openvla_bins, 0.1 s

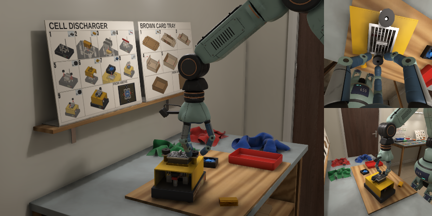R 96 126 1180, 2 98 19, 62 -16 77, 34, tips 0 -25 146, 21 12 146, -22 12 146. Base. Camera 495, -1 -98 -20

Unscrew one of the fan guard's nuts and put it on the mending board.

128 128 128 128 172 137 60 128 128 128 128 128 128 128 128 128 128 128 128
